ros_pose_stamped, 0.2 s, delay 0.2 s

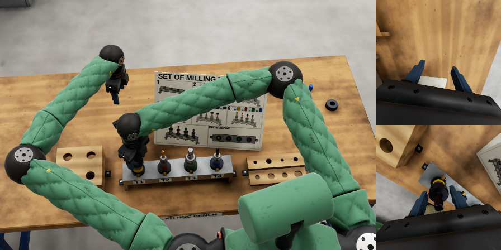R 499 408 954, 0 0 -100, 79 -61 0, 54. L 803 477 952, 0 0 -100, 97 -23 0, 65. Base. Camera -387 272 2426, 57 -3 -82, -5 -100 0
right_pose: {position: {x: 0.4995, y: 0.4077, z: 0.9541}, orientation: {x: 0.897, y: 0.442, z: 0.000, w: 0.003}}
right_gripper: {position: 0.0541}
left_pose: {position: {x: 0.8027, y: 0.4774, z: 0.9518}, orientation: {x: 0.785, y: 0.620, z: 0.000, w: 0.002}}
left_gripper: {position: 0.0654}
base: {forward: 0.0000, left: 0.0000, turn_left: 0.000}

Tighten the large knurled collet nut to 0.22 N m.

right_pose: {position: {x: 0.4994, y: 0.4079, z: 0.9539}, orientation: {x: 0.757, y: 0.654, z: -0.001, w: 0.002}}
left_pose: {position: {x: 0.8028, y: 0.4774, z: 0.9518}, orientation: {x: 0.785, y: 0.620, z: 0.000, w: 0.002}}
